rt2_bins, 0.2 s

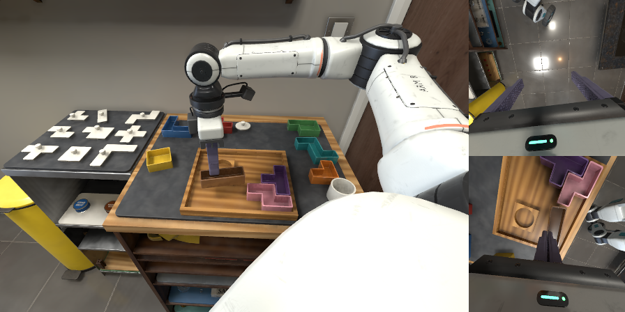R 437 -325 99, 0 -1 -100, -78 63 -1, 2. L 323 417 127, 0 0 -100, -68 73 0, 128. Base. Head -48 40. Camera 127 -63 478, 52 -57 -64, -74 -67 0

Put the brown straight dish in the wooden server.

0 128 153 119 129 128 99 255 128 128 128 128 128 128 0 128 128 128 128 128
